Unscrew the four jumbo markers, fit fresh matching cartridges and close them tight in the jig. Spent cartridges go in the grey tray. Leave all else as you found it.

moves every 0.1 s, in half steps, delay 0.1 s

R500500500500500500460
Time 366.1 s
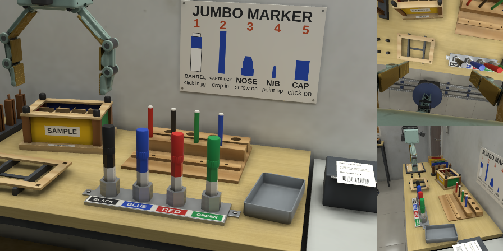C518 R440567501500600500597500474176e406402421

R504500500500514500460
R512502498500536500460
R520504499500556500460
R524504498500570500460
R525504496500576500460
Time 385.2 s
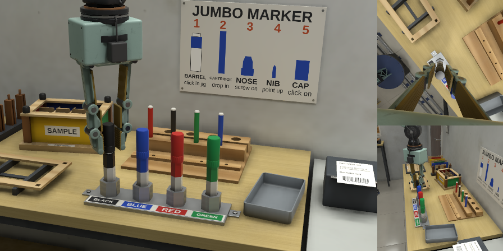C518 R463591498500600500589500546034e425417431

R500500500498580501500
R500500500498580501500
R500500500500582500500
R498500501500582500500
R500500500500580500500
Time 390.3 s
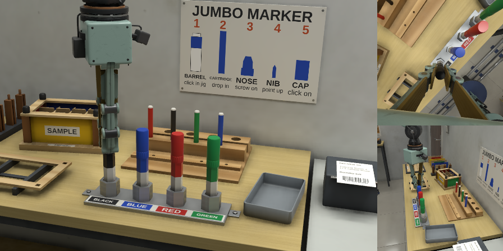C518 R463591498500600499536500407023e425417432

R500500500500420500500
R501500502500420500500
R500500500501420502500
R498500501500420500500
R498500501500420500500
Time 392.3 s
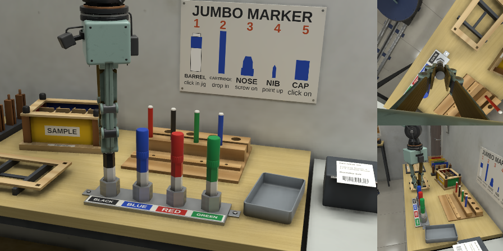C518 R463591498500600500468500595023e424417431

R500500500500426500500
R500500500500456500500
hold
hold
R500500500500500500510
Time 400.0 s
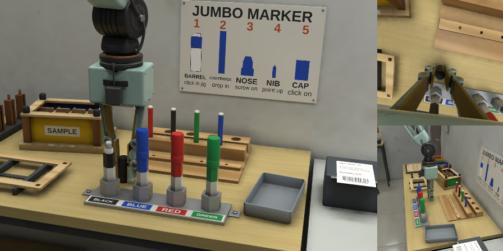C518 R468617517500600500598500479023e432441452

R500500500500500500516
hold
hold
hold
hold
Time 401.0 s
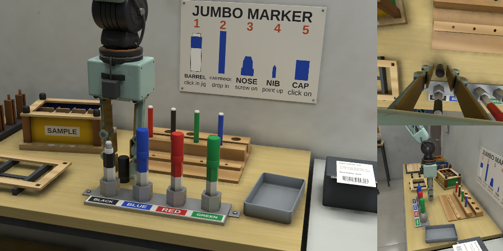C518 R468612517500600500593500462040e432439450

R501424502500578500500
R500420500498580501500
R500420500499580503500
R500422500499580503500
R501424497498580501500
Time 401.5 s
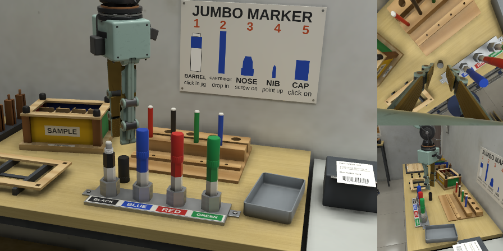C518 R468591517500600501542501409040e427427442

R503426496498580501500
R507436487498580501500
R515448476498580501500
R519464463498580501500
R524474451500580500500
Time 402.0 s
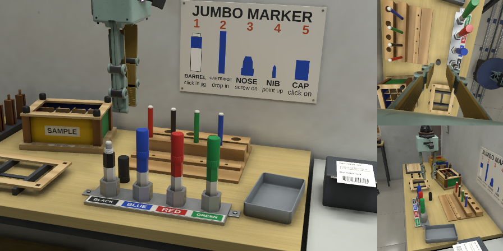C518 R470574513500600500467500405040e424417433

R530486441500582500500
R534496432498580501500
R534506436498580501500
R528518446498580501500
R519538463498578501500
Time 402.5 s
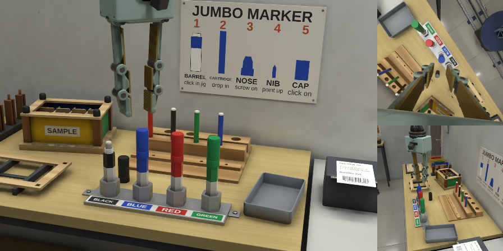C518 R479572497500600501410500456040e427411422

R508560482497578499500
R503572494497576499500
R500570500499572498500
R500556500499558498500
R498538501499540498500
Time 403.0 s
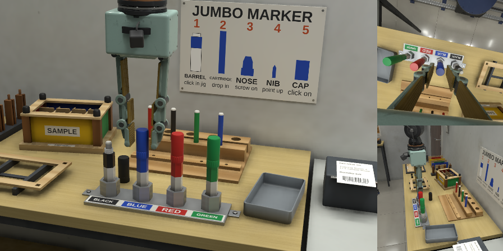C518 R481588493500600500403500525040e433417426

R500520500500522500500
hold
hold
hold
hold
R500502500500500500460
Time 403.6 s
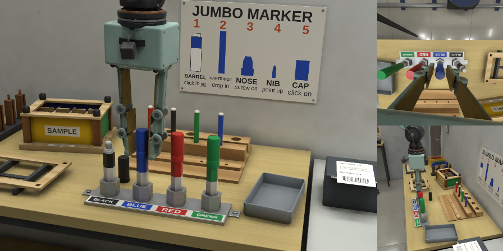C518 R481592493500600500408500538040e435420429

hold
hold
hold
hold
hold
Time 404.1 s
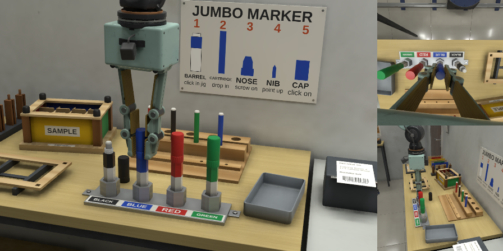C518 R481592493500600500408500539024e435420429

hold
hold
R500500500502482499500
R500500500502450499500
R500498500500426500500
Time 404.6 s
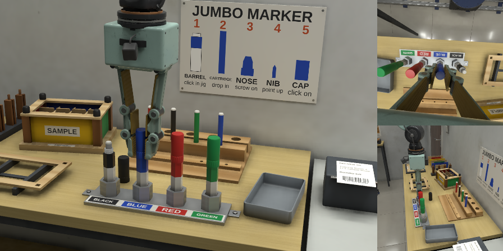C518 R480592493500600500404500529023e435420429

R501498502500418500500
R501498502500418500500
R500498500502420499500
R500500500502420499500
R500500500502420499500
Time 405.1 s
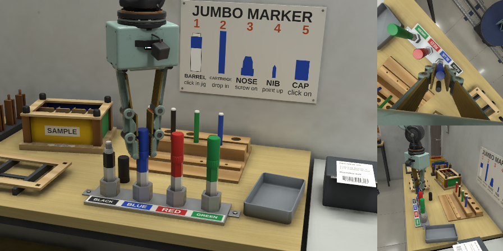C518 R480592493500600500411500454023e435420429

R501500502500420500500
R501500502500418500500
R500500500500420500500
R500500500502420499500
R500500500502420499500
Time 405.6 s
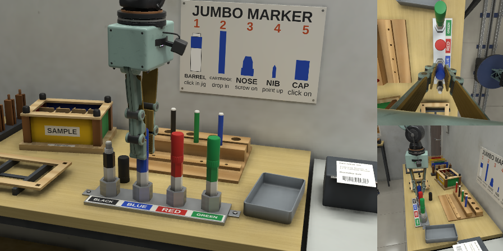C518 R481592493500600499469499405023e435420429

R500500500500420500500
R500500500500418500500
R500500500501420502500
R500500500501420502500
R500500500500420500500
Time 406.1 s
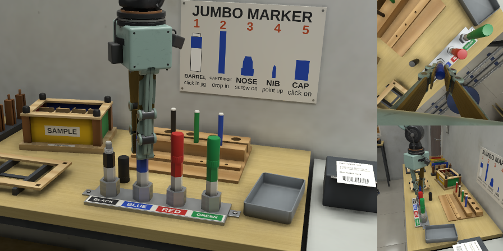C518 R481592493500600500543500410023e435420429

R498500501500418500500
R500500500500420500500
R500500500501420502500
R500500500501420502500
R500500500500420500500
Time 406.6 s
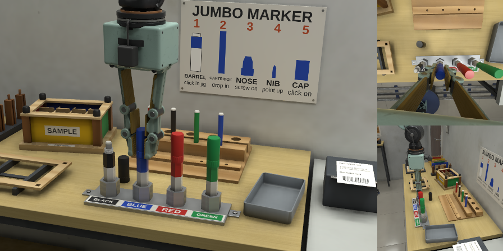C518 R481592493500600500594500466023e435420429

R498500501500418500500
R498500501500420500500
R500500500500420500500
R500500500500420500500
R500500500499420503500
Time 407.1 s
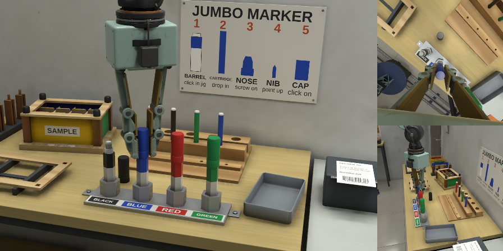C518 R481592493501600500591499542023e435419429

R500500500498420501500
R500500500500420500500
R500500500500420500500
R500498500500420500500
R500498500500420500500
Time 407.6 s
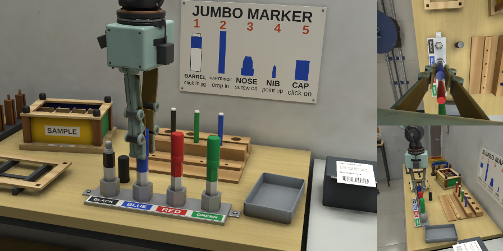C518 R481592493500600500536500593023e435420429

R500498500500420500500
R500498500500420500500
R500498500500420500500
R500498500500420500500
R500498500500420500500
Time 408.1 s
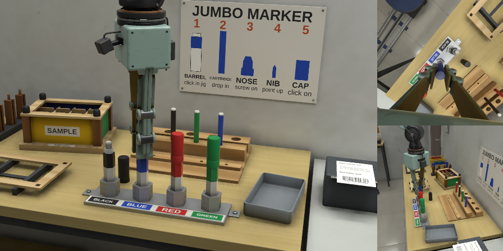C518 R481592493500600500461500592023e435420429

R500498500500444500500
R500500500500476500500
hold
hold
R500500500500500500510
hold
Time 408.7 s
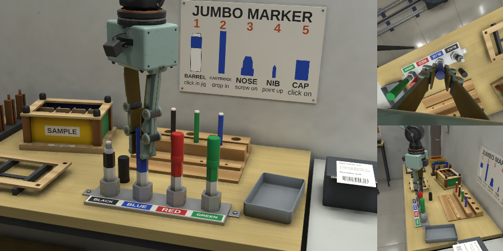C518 R481592493500600500433500574023e435420429

hold
hold
hold
hold
R500500500500512500500
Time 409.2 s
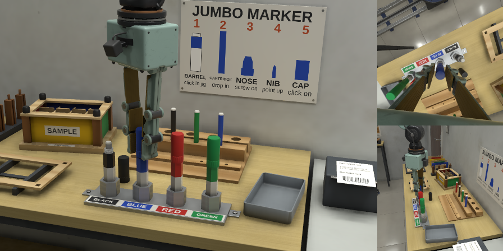C518 R481592493500600500433500574034e435420429

R500500500500542500500
R500500500500568500500
R500500500500580500500
R500500500500582500500
R500500500500580500500
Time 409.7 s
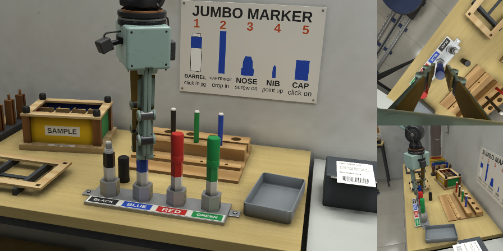C518 R481592493500600500479500598034e435420429

R500500500500580500500
R500500500500580500500
R500500500499580498500
R500500500499580498500
R500500500500580500500
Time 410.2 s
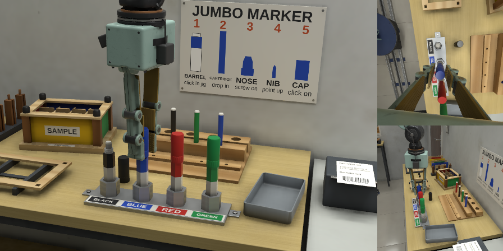C518 R481592493500600500553500585034e435420429

R500500500500580500500
R500500500500580500500
R498500501500580500500
R500500500500582500500
R500500500500582500500
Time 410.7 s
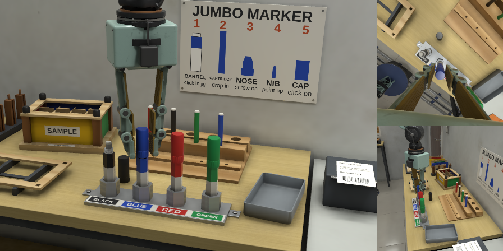C518 R480592493500600500597500524034e435420429

R500500500500580500500
R500500500500580500500
R500500500500580500500
R500500500500580500500
R500500500500580500500
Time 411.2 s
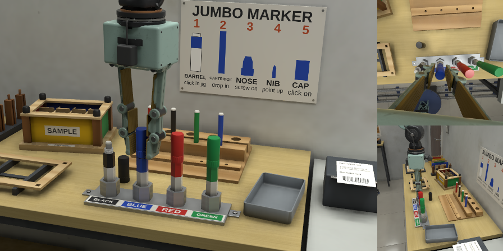C518 R480592493500600500586500449034e435420429

R500500500500580500500
R500500500500580500500
R500500500500580500500
R500500500500580500500
R500500500500582500500
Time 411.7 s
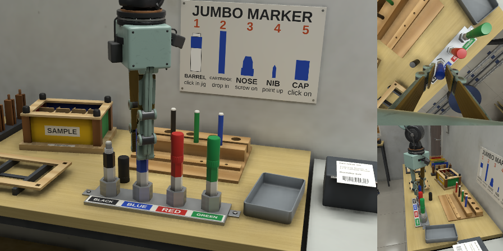C518 R480592493500600500526500404034e435420429

R500500500500580500500
R500500500500580500500
R500500500500580500500
R500500500500580500500
R500500500500580500500
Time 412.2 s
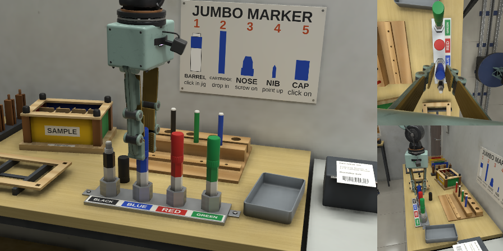C518 R480592493500600500451500413034e435420429

R500500500500580500500
R500500500500582500500
R500500500500582500500
R500500500500580500500
R500500500500580500500
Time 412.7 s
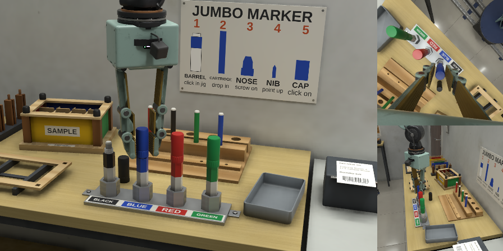C518 R480592493500600500404500472034e435420429

R500500500500580500500
R500500500500580500500
R500500500500564500500
R500500500500532500500
hold
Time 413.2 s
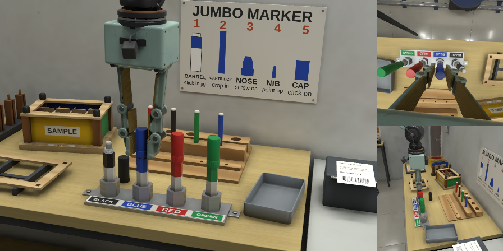C518 R480592493500600500407500538034e435420429

hold
R500500500499500498466
hold
hold
hold
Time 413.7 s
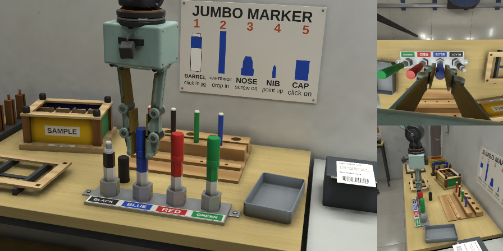C518 R480592493500600500408500539024e435420429

hold
hold
R500500500500496500500
R500500500500468500500
R500500500500436500500
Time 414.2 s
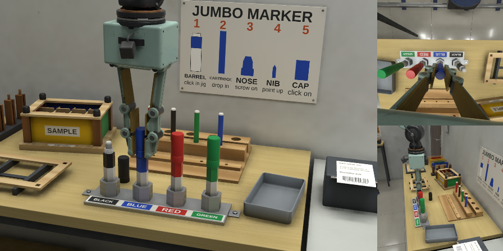C518 R480592493500600500406500535023e435420429

R500500500500422500500
R500500500500420500500
R500500500500420500500
R500500500500420500500
R500500500500420500500
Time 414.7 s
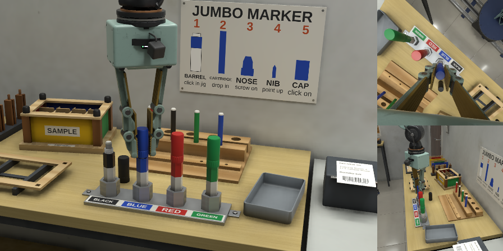C518 R480592493500600500407500462023e435420429

R500500500500420500500
R500500500500418500500
R500500500500420500500
R500500500501420502500
R500500500501420502500
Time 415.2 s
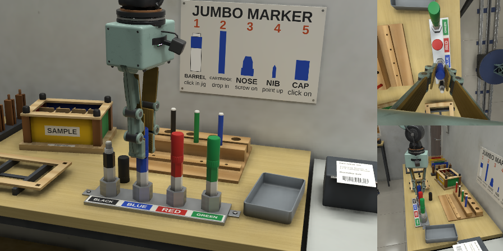C518 R480592493500600499460500408023e435420429

R500500500502420499500
R500500500502420499500
R500500500500420500500
R501500502500420500500
R501500502500420500500
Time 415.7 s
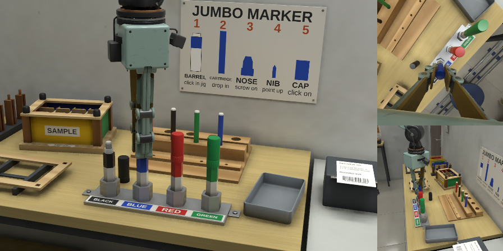C518 R480592493500600500535499406023e434419429

R501500502501418502500
R500500500501420502500
R500500500502420499500
R498500501502420499500
R498500501501420502500
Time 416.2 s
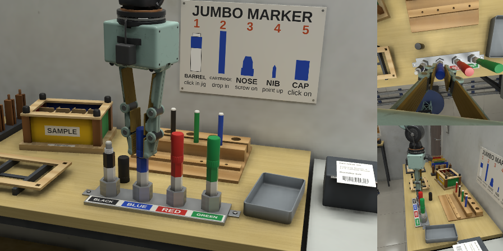C518 R480592493500600500591499458023e435420429

R500500500501420502500
R500500500501420502500
R498500501500418500500
R498500501500418500500
R500500500501420502500
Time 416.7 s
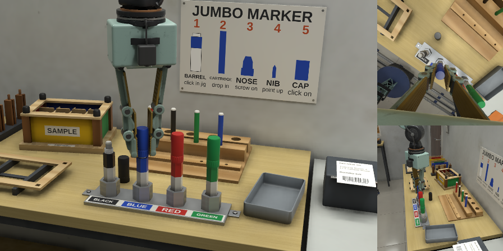C518 R480592493501600499594500533023e434419429

R500500500501420502500
R500500500501420502500
R498500501500420500500
R498500501501420502500
R498500501501420502500
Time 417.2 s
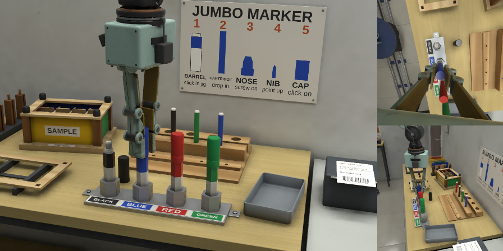C518 R480591493501600500545500589023e434419429

R500500500501420502500
R500500500500418500500
R500500500501418502500
R500500500501420502500
R500500500500420500500
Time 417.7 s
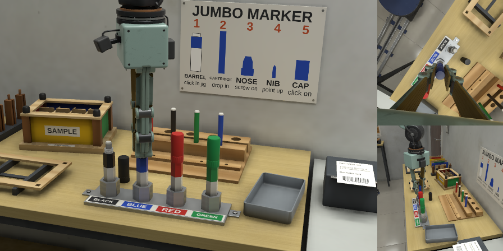C518 R481591493500600500469500595023e434419429

R498500501500428500500
R500500500500458500500
R500500500501486502500
hold
hold
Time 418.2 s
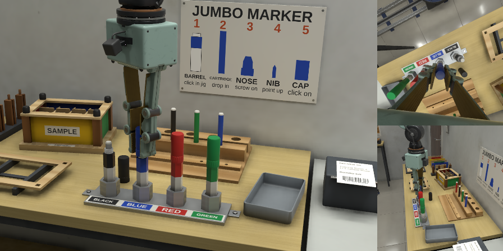C518 R480591493500600500433500574023e434419429

R500500500500502500510
hold
hold
hold
R500500500500506500500
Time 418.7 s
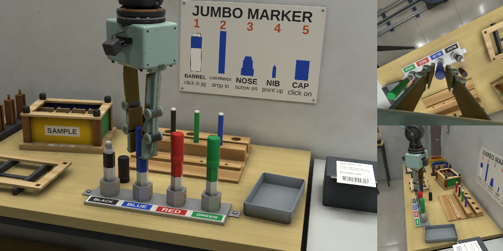C518 R480591493500600500433500575033e434419429

R500500500500536500500
R500500500500568500500
R500500500500580500500
R500500500500580500500
R500500500500580500500
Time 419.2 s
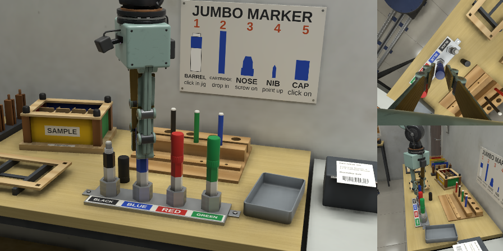C518 R480591493500600500477500597033e435419429

R500500500500582500500
R500500500500582500500
R500500500500580500500
R500500500500580500500
R500500500500580500500
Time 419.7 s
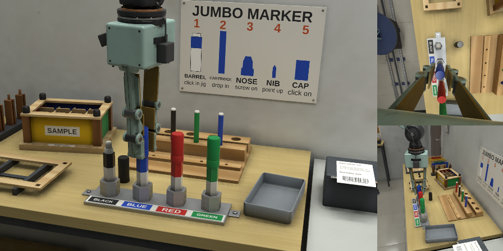C518 R481591493500600500552500585033e435419429

R500500500500580500500
R500500500500580500500
R500500500500580500500
R500500500500580500500
R500500500500580500500
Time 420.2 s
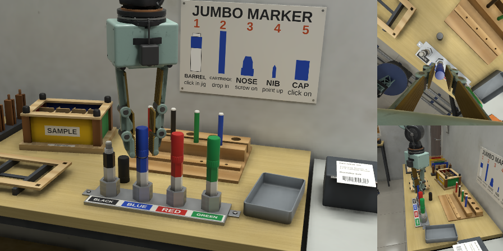C518 R481591493500600500597500525033e435419428

R500500500500580500500
R500500500500580500500
R500500500500580500500
R500500500500580500500
R500500500500580500500
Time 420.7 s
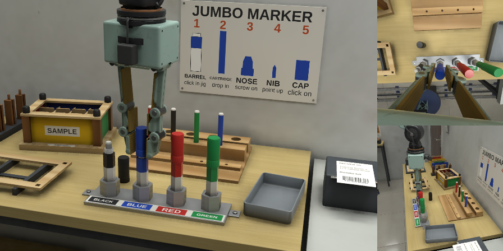C518 R481591493500600500587500451033e435419428

R500500500500582500500
R500500500500582500500
R498500501500580500500
R498500501500580500500
R500500500500580500500
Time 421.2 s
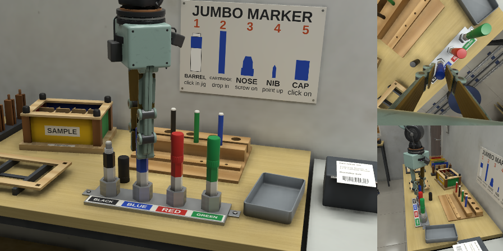C518 R480591493500600500527500404033e434419428

R500500500500580500500
R500500500500580500500
R500500500500580500500
R500500500500580500500
R500500500500580500500
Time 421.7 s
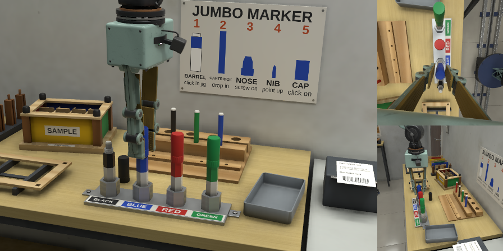C518 R480591493500600500453500412033e434419429

R500500500500580500500
R500500500500580500500
R500500500500580500500
R500500500500580500500
R500500500500580500500
